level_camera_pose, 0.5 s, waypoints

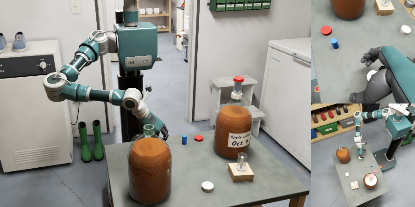R -9 684 1142, -2 89 46, 86 25 -45, 72, tips 15 3 124, 23 90 125, 6 90 125, -10 40 66, -21 39 60. Base. Camera 792, -1 43 90, 100 1 0
R498671536498589546586525455072t500500500i500500500m500500500r500500500l500500500 B500500500

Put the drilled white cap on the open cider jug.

R497684522500600500595500470072m500501500r499500500
